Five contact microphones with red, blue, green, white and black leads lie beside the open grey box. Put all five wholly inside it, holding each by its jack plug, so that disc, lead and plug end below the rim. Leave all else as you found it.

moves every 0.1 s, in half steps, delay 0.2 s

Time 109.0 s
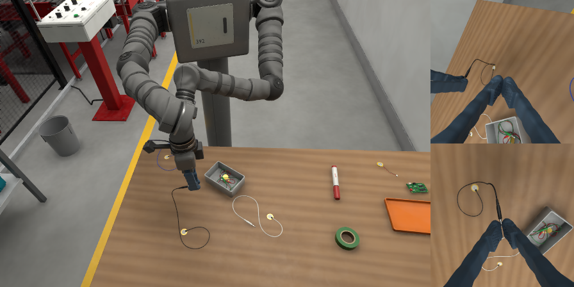C546 R472661366505600495495506600002e429607442 L456663402478562425463566566000e541661472

R497334483485508488500 L510502607544448571500
R493332493485506488500 L511518604545448569500e443582594
R491332501485506488500 L509546591540454557500e479568579
R491334508487508487500 L509568572532464544500e509558567
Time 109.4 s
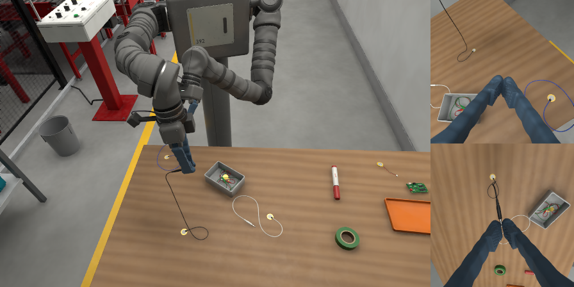C546 R472634362512598486500514599002e430592444 L458662419470569434425526561000e532676486

R492342514487508487500 L505570549521478527500
R493356519490506487500 L503556531512488516500
R494380520491504489500 L500532514506494506500
R497404518492504491500 L501516506
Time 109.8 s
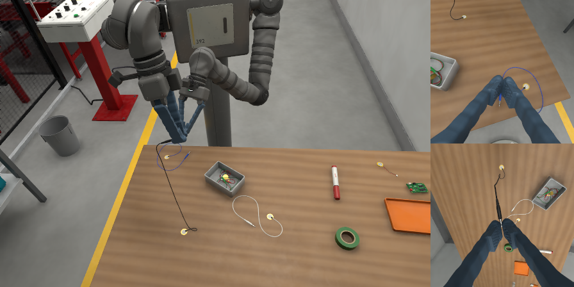C546 R470607364518596478505521598002e427579447 L459672429466571439413501550000e534684496

R502418518493504493500
R507422519493504493500 L500502500
R520424521493504493500
R531430523493504493500
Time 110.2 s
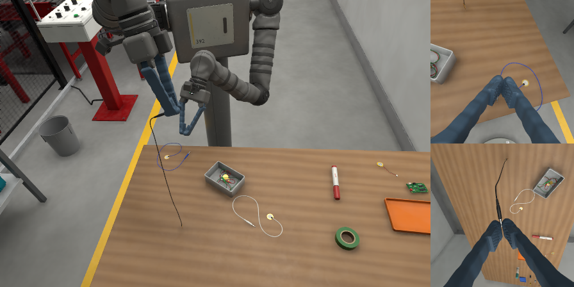C546 R470592367522594474508525597002e426572450 L459674430466572439413500549000e534685497

R547444530493504493500
R558458537494504494500
R569476547497502495500e493506497
R575488552e501512494
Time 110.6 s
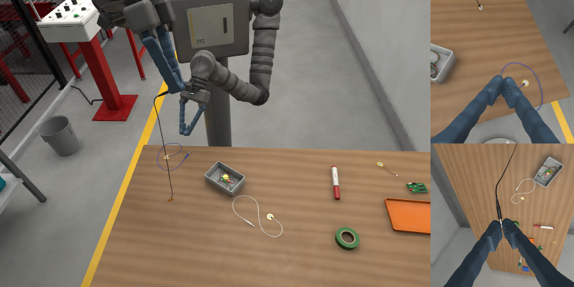C546 R475583371525592470511528595002e426568452 L459674429466572439413500549000e534685497

R581496558
R582500560
R582500560
R581502558
